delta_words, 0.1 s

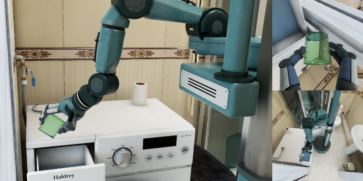R -239 351 882, -70 65 28, -71 -65 -28, 50, tips 0 -34 122, 10 30 123, -10 30 123. Camera 421, 1 26 97, 100 -4 0

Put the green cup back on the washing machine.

R left 9 up 4 away 24 tipaway 12 ccw 12 tipright 6 close 15t500513498i500489498m500491498
